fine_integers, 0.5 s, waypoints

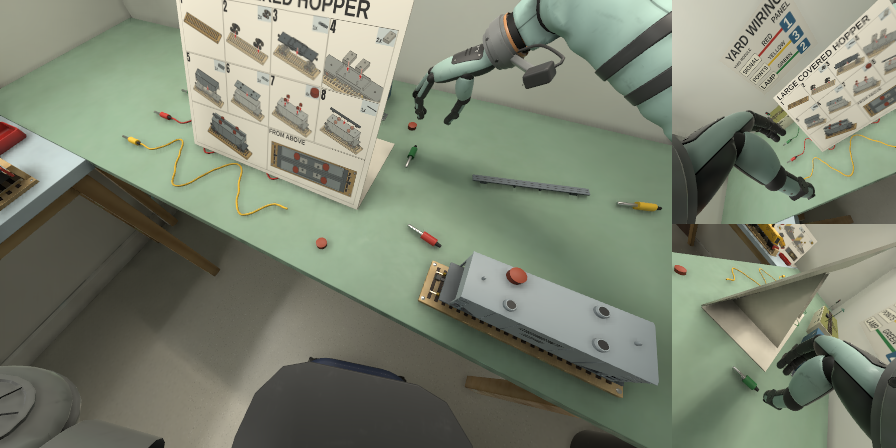R 635 -70 901, -1 3 -100, 26 96 3, 33, tips 12 16 105, 18 62 106, 4 62 106. L 455 433 1148, 0 0 -100, -100 10 0, 72, tips 13 3 104, 17 -82 105, 3 -82 105. Base. Camera 228 17 1200, 47 14 -87, 18 -98 -6
63547,-6976,90054,-4160,-31009,-442,3310,1214,1635,10467,1778,6228,10567,386,6182,10563,45467,43279,114774,-21090,23278,-5,7223,1269,313,10434,1742,-8170,10527,292,-8170,10516,0,0,0

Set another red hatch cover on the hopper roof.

72092,-4793,86296,-6460,-30797,-239,3327,1220,1615,10467,1777,6234,10564,387,6189,10559,45489,43306,114750,-21095,23292,-21,7261,1307,402,10436,1735,-8195,10524,299,-8217,10512,15,13,1
